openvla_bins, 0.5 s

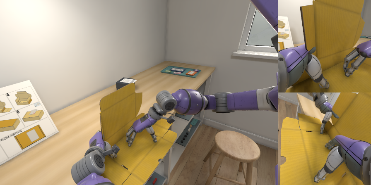R 14 224 661, 3 90 44, -99 8 -10, 96, tips 15 -12 123, 21 105 124, 4 106 125, -13 107 122. L -119 220 629, 37 41 83, 58 60 -55, 85, tips 0 4 122, 21 -96 125, 4 -96 125, -12 -96 122. Base. Camera 516, -4 -89 -45

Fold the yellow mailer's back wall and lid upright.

128 128 128 128 128 128 255 128 128 128 128 128 128 128 129 128 128 128 128 127 143 137 128 128 128 191 138 126 131 128 128 128 128 128 128 128 128 128 128 128 128
